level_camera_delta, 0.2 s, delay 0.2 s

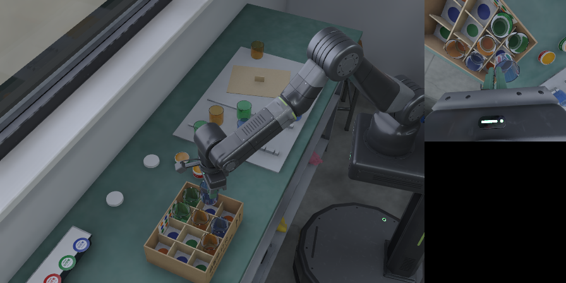R -14 1095 841, -1 100 2, -33 -2 94, 5. Base. Camera 2066, -1 72 69, 100 1 0

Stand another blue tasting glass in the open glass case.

R500544500500500500495 B500500500
